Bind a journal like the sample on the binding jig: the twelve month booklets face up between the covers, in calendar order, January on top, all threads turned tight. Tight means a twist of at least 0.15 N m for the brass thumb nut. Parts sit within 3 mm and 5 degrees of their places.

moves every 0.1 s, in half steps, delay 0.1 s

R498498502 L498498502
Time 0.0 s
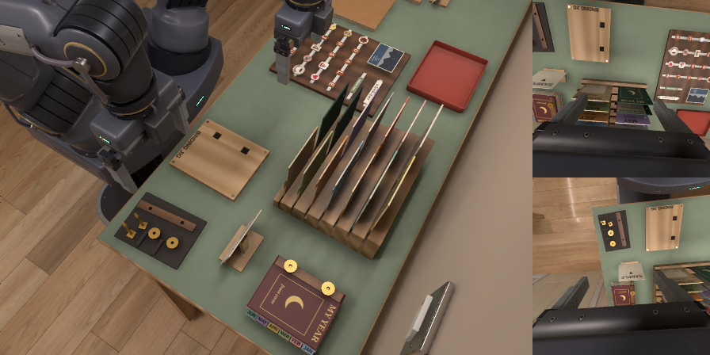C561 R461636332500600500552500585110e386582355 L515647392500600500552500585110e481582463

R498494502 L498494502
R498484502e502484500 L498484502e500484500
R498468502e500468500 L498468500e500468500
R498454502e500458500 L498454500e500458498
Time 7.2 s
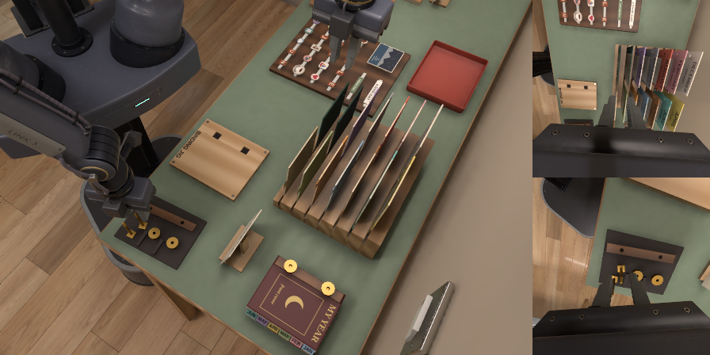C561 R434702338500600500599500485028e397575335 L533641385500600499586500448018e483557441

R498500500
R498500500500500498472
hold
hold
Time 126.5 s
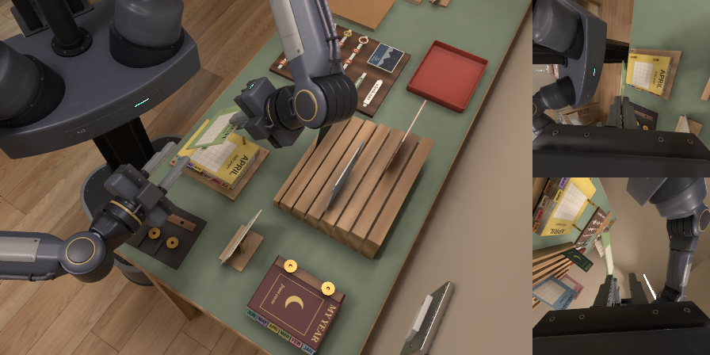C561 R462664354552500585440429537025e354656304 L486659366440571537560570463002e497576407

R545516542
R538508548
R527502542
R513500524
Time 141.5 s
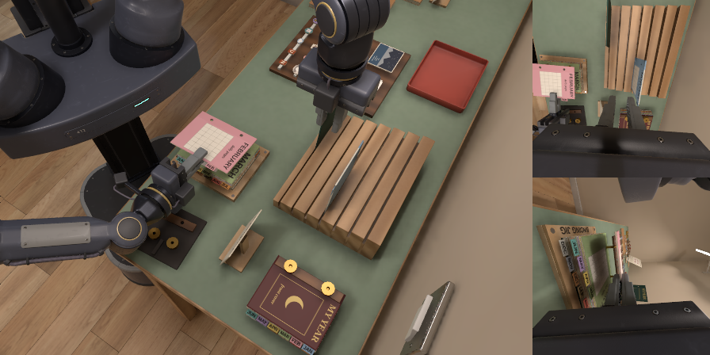C561 R467693372552514584507401512002e367653303 L528651357499600500585501448018e489564421

R503506506 L551566480503500504500
R499510504 L538568484500500502500
R496512503498500500500 L521568492500500502500
R498512502494500503500 L506564499
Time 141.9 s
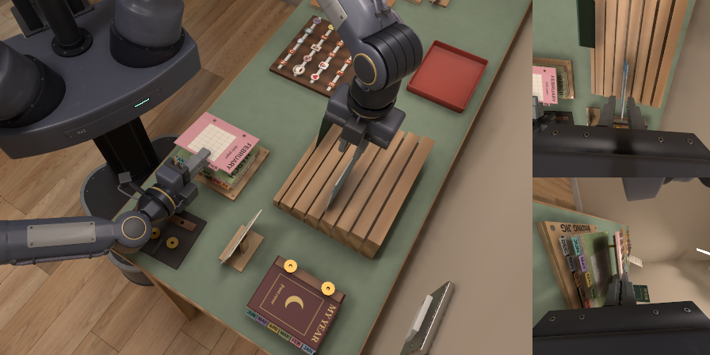C561 R468695373552514584507401512002e369655303 L538665353496600502585505448018e498575412

R499510504487500509500 L498554502
R499506504482500512500 L496544503
R498500502487500507500 L496524503
L496508501
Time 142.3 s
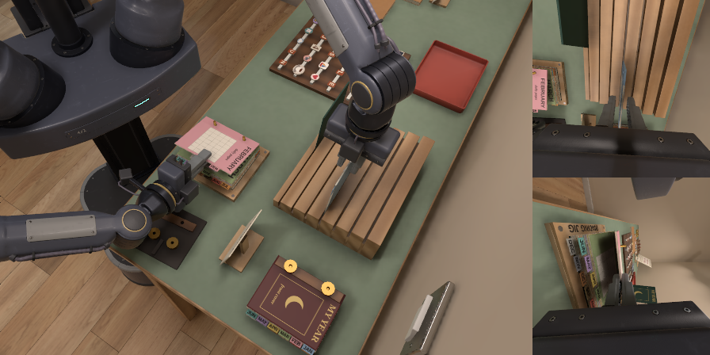C561 R468697373551525582513403522002e371649302 L538676353495600503585505448018e501580408

R498498502500500500500
R498498502500500500526 L498498500500500500482
hold
hold
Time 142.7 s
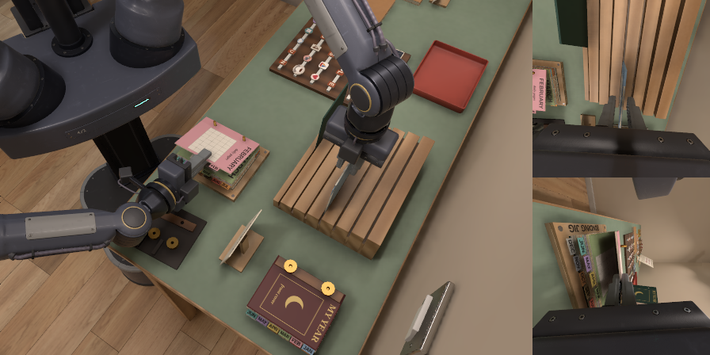C561 R468697373551526582513403522003e372648302 L538676353495600503585505448018e501580408

hold
hold
hold
R497498496 L498492500
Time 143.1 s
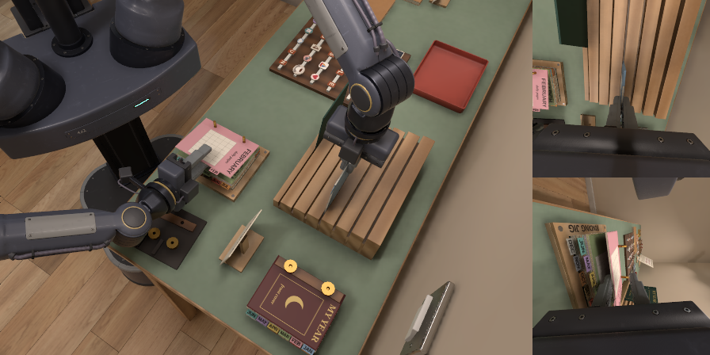C561 R468697373551526582513403522028e372648302 L538676353495600503585505448002e501580408

R485496476 L498466500
R471488457500500498500e462492495 L496436501
R468474451498498488497e450494496 L479416506503500506500
R476462460494496479497e457498498 L458418512509500515500
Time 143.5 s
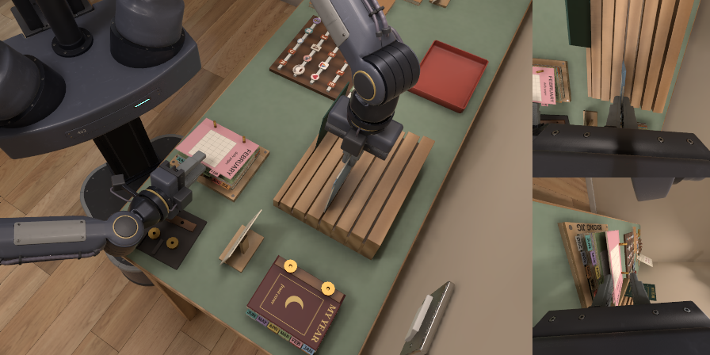C561 R464696367551525582512403523028e368646302 L537668353495600503585506448002e500578410

R488454472492496471497 L431450520515500524500
R494452481491496467500 L411484526520500531500
R497450484491496465500 L398500528521500535500
R497450484491494465500 L398502528521500535500
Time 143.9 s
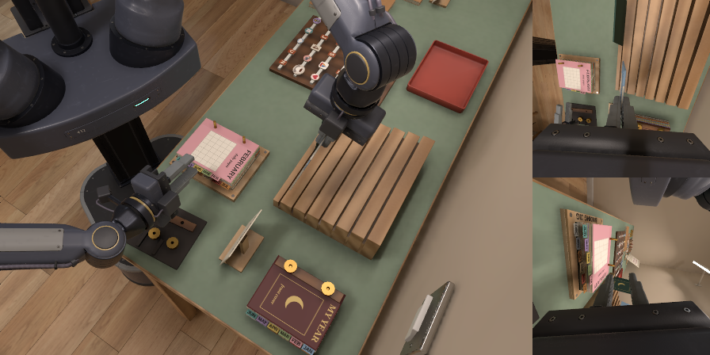C561 R462686361553519583490405528025e359647301 L522659357478596514582526450002e497574411

R497448484491494465500 L396502531521500537500
R495450485491496465500 L398500530521500535500
R495450487493496465500 L399498528521500535500
R495450487493496465500 L403498527521500533500
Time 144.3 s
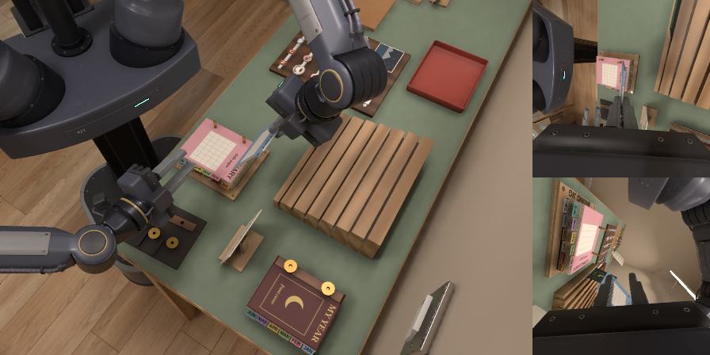C561 R462676358554511583466412533025e355649302 L501660362455585527572553456002e497575410

R497450486491496465500 L419500524518500529500
R495454487491496467500 L442498517512500520500
R496460489493496473500 L467498510506500511500
R496470493496496480500 L487498505
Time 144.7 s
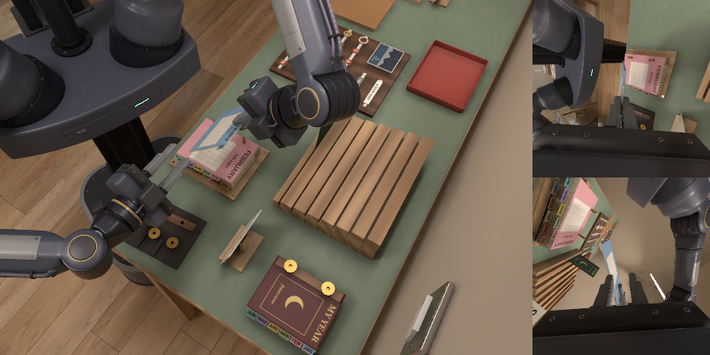C561 R461666354553502585445425537025e352652303 L486659366441572536561570462002e497576408

R498484498498498490500 L498498502500498502500
hold
R500498502 L500500502500500500500
hold
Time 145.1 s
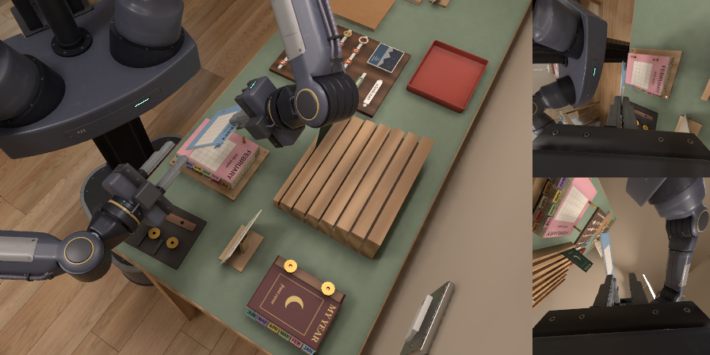C561 R461663354552500585440430537025e352653303 L486659367439571536560571463002e497576408

R502500502
R517514505
R536526509
R546526526
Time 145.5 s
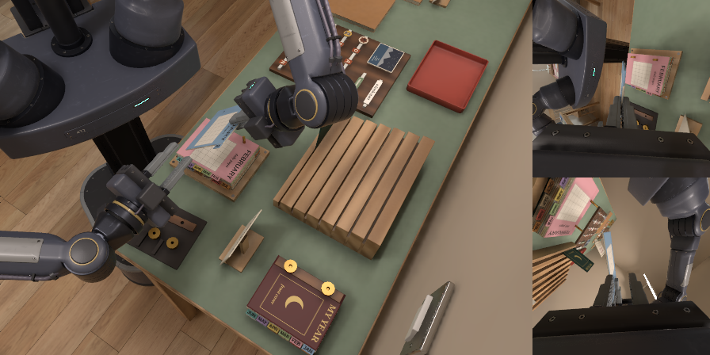C561 R463665354552500585440429537025e354654303 L486660366440571537561570463002e497576408

R545516542
R536508548
R527502544
R513500524
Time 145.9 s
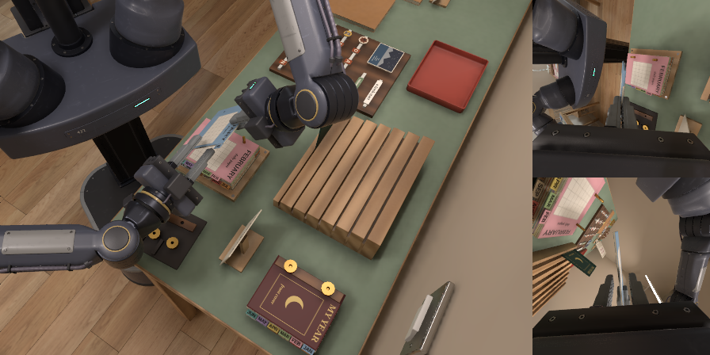C561 R472669362552500585440429537025e363657304 L486660367440571537561570463002e497576408

R504498509
hold
R498498500500500500475
Re500508502
hold
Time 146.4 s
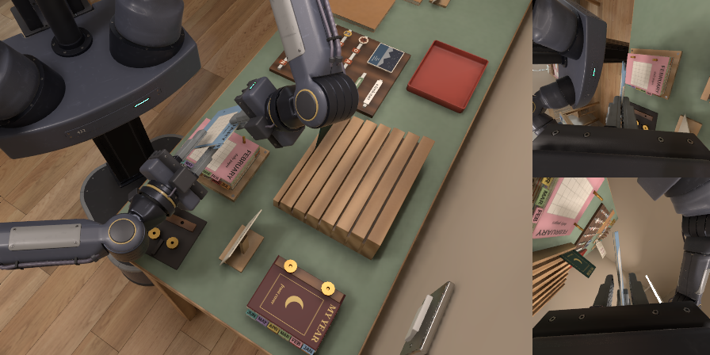C561 R473668364552500585440429537025e366658304 L486660367440571536561570463002e497576408

hold
R498498502
hold
L498500500500500498516
hold
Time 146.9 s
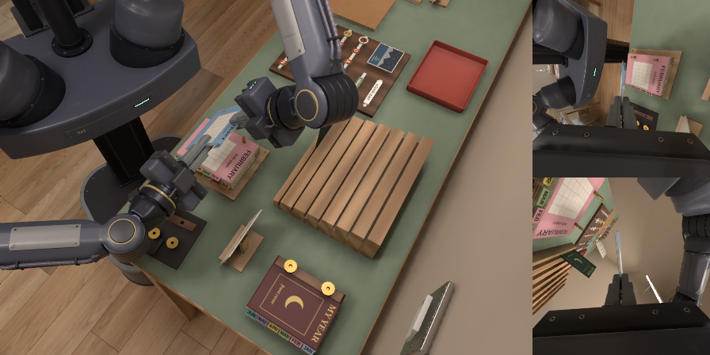C561 R473669363552500585440429537002e365659304 L486659367439571537560571463002e497577408

hold
hold
L500498502
hold
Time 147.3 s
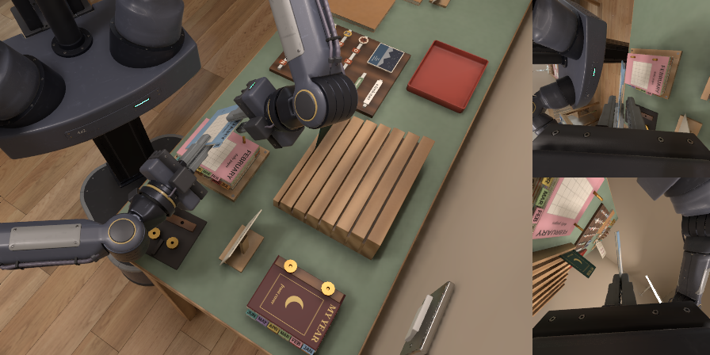C561 R473668364552500585440429537002e365659304 L486660366440571537561570463018e497577408

R494502503 L502494500
R480522512 L517476491
R464542523503500504500 L537456482
R468542523507500517500 L553454502494500489500
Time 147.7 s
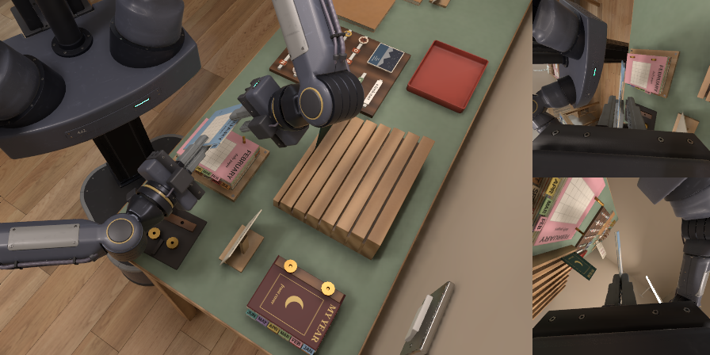C561 R471672365552500585440429537002e364660305 L488656365440571537561570463018e497577407

R482532514512502530500 L561464529486500478500
R492524510514502538500 L561476553480500469500
R496524509516502538500 L557486564479500465500
R495522507516502538500 L554492567479500465500
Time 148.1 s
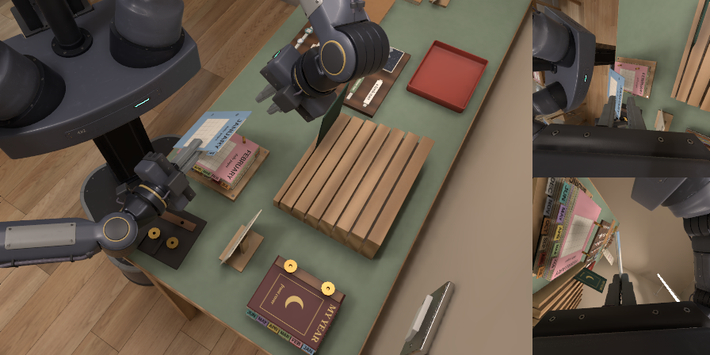C561 R467678368553504585457415531002e361659304 L501650371453583528571555456018e495571416

R495522505516504538500 L554492565479500465500
R495522507514504538500 L554490567479500465500
R493522507513502536500 L554488567479500465500
R493522507515502536500 L554488567479500465500
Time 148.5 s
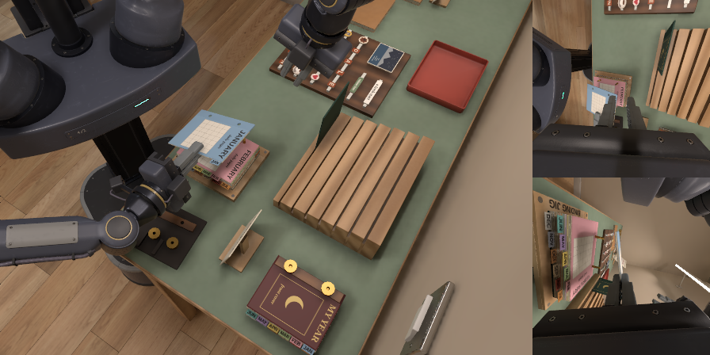C561 R466683369553510584483404522002e363654303 L512648385475596515582529450018e488561434

R495524507515504536500 L554488565481500465500
R497534505511502526500 L543490553484500471500
R496542503505500515500 L530492537488502480500
R496530503504500507500 L516496521494500489500
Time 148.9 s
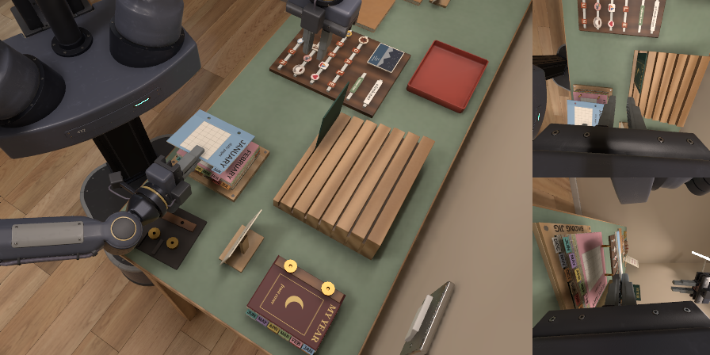C561 R466690370551513585505401513002e365651302 L522647397497600501585503448018e478555448

R498510500
L498498502
hold
R499498504 L500502500
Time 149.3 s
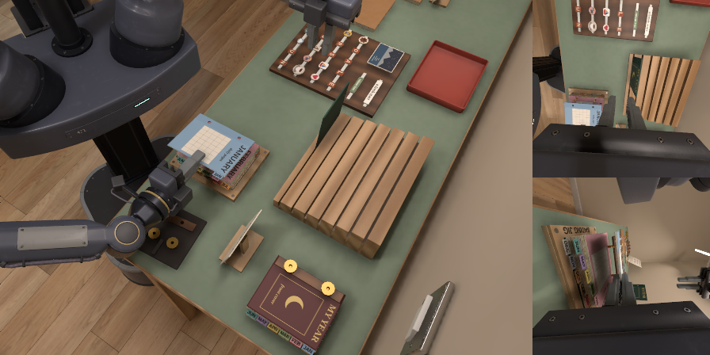C561 R466693370551514585507401512002e366652303 L524646399500600500585500448018e475555451

R504502511 L511520496
R512504518 L525544491500500502500
R511504516 L536566487503500504500
R508502511 L544580485503502506500
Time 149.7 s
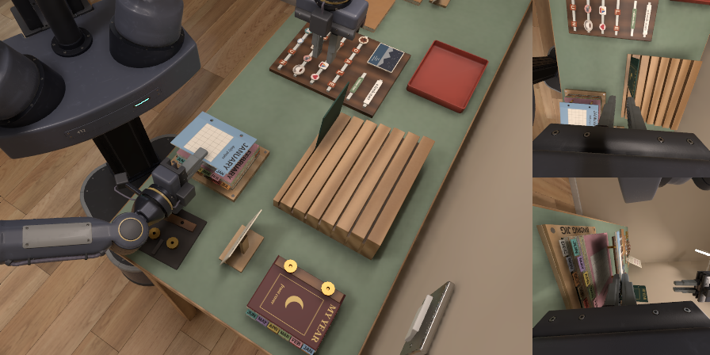C561 R467693372551514585507401512002e368653303 L527653397499600500586501448018e479556448

R501506504 L538582486503502504500
R498510502498500500500 L531582490501500504500
R498514502496500501500 L517576495
R498514502494500503500 L506572499500500500500
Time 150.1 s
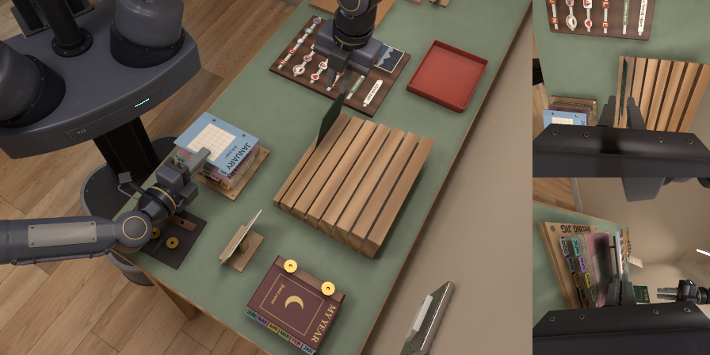C561 R468695373551515585507401513002e369654303 L535670394495600502585505448018e491563437

R498506502487500509500 L496560501
R499500504482500512500 L494548503
R499496504487500507500 L496524503
L498508502
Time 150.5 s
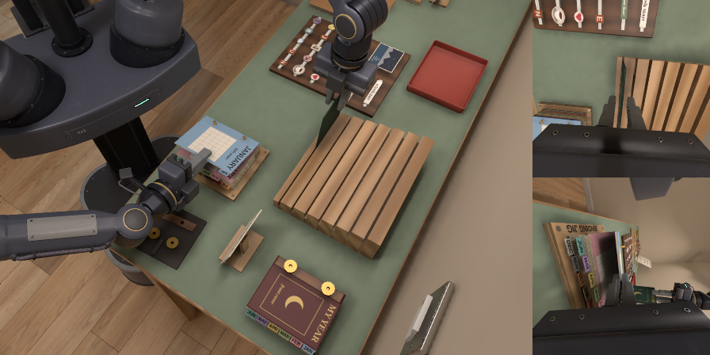C561 R468697374550525583513403522002e372648302 L535682395495600503585505448018e498568433

R498498500
R498498500500500500526 L498498500500500500482
hold
hold
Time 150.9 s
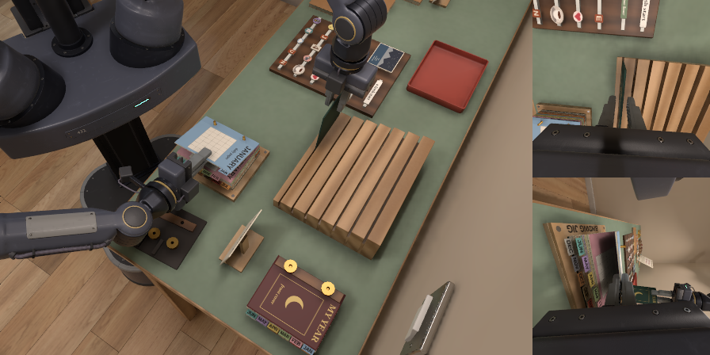C561 R468697374550526583513403522002e372647302 L535682395495600502585505448018e498568432

hold
hold
hold
R497498496 L498492500
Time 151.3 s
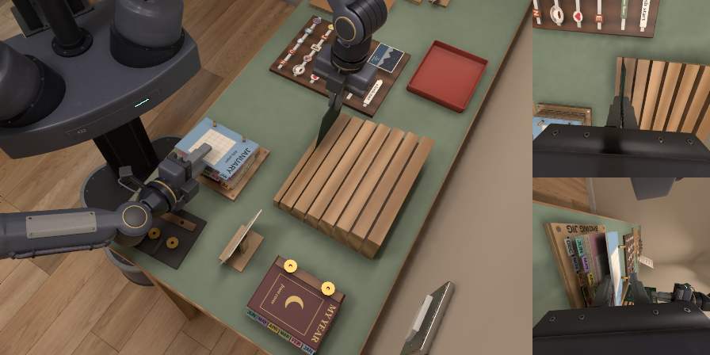C561 R468697374550526583513403522028e372646302 L535682395495600502585505448002e498568432

R483494477 L498466500
R471488457500500498500 L497434496
R468474451498498488500 L481414487503500506500
R475462458494498479497 L461414477509500515500
